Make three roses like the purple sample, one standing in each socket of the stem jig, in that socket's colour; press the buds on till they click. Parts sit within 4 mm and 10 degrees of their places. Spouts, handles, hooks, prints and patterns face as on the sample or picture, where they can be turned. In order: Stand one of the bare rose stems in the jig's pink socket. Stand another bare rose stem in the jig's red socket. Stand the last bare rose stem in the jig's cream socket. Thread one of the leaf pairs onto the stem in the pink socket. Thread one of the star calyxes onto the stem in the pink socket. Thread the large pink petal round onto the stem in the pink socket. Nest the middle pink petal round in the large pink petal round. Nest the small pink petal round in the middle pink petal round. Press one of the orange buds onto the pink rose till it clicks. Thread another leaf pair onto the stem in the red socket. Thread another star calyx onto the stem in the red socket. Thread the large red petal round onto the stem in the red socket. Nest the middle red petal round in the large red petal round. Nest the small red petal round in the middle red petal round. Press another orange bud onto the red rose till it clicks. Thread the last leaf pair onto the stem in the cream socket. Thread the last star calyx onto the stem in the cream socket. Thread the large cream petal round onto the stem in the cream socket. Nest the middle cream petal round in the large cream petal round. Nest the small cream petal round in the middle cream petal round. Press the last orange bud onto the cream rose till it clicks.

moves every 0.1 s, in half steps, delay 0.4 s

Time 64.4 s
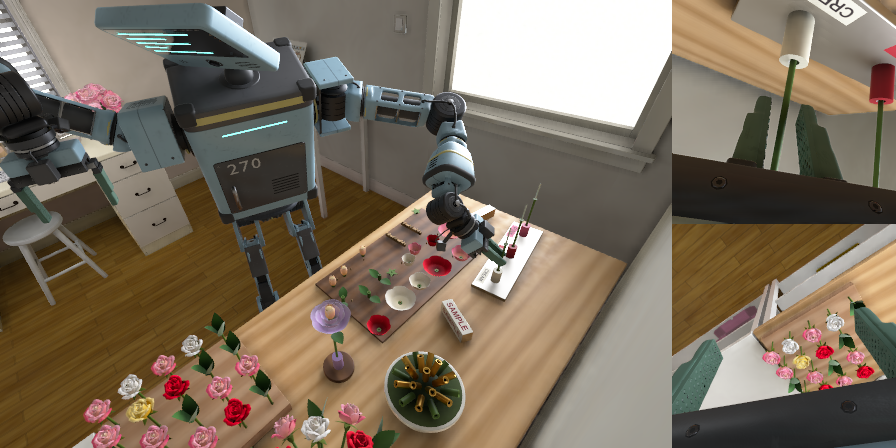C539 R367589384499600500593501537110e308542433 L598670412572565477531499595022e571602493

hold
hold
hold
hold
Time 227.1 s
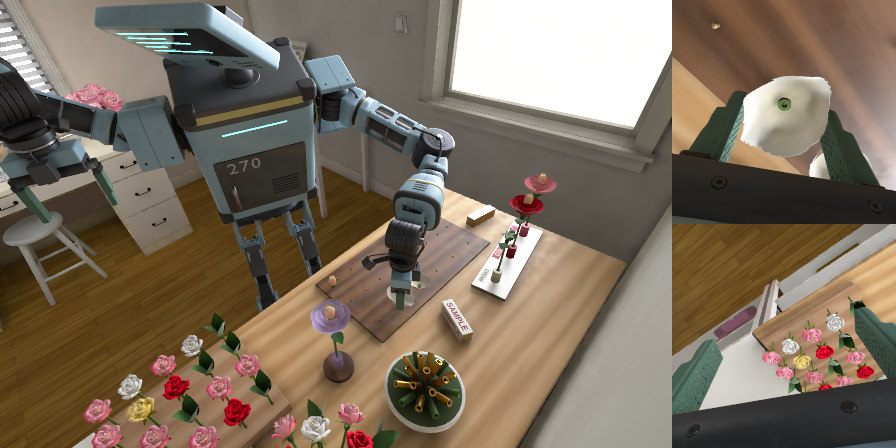C539 R367589384499600500593501537110e308542433 L529685397501600500520500598060e557615467

hold
L503488501
L507474502
L518462502
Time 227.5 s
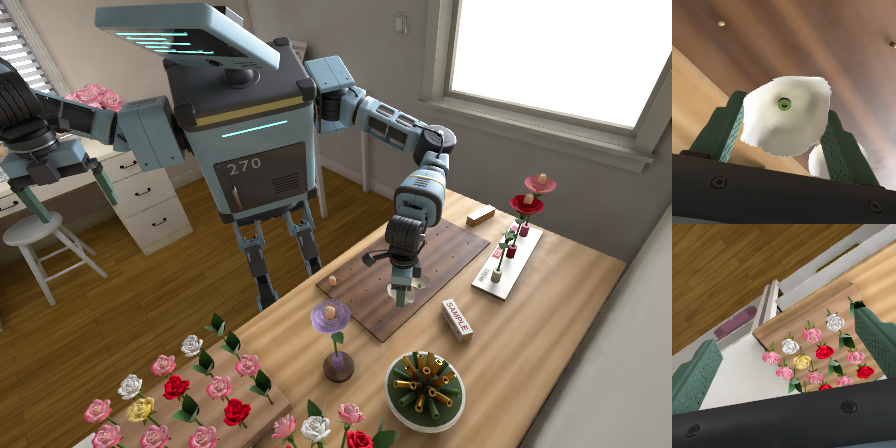C539 R367589384499600500593501537110e308542433 L529683397501600500520500598060e558613466

L530454506
L541444509
L551442512
L557442511
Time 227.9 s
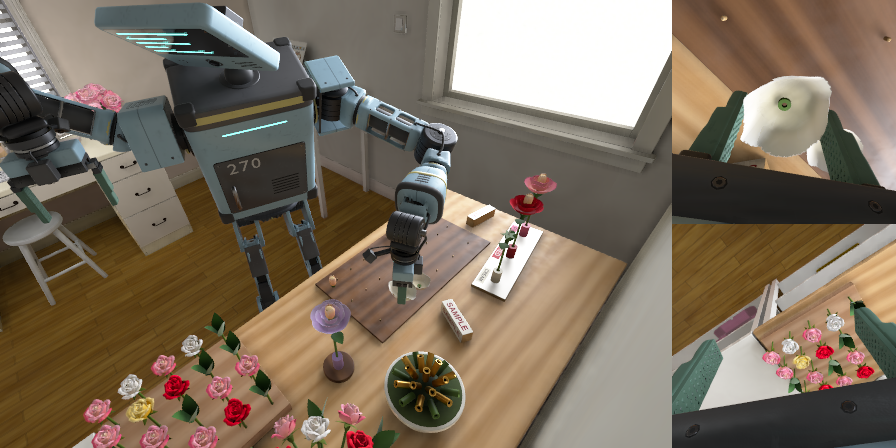C539 R367589384499600500593501537110e308542433 L531678397501600500519500598060e559611468

L560444513
L562446512
L564448513e515468524
L564448513
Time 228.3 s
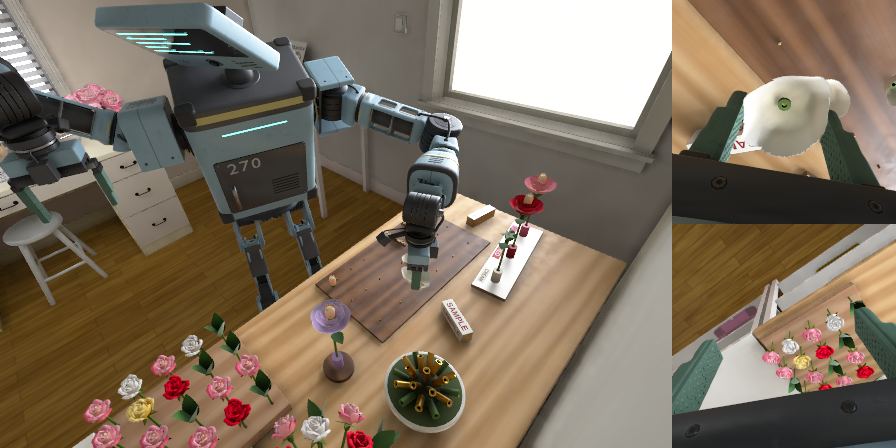C539 R367589384499600500593501537110e308542433 L541665400500600500520500598060e564605473

L564448513
L565452515
L569452514
L569454514
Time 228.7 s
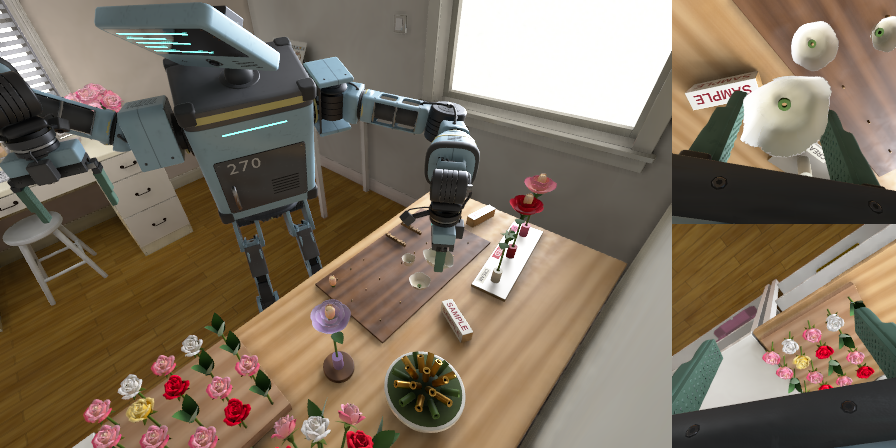C539 R367589384499600500593501537110e308542433 L555653403500600499519501598060e567599479

L569454514
L569456514
L571460515
L573462514
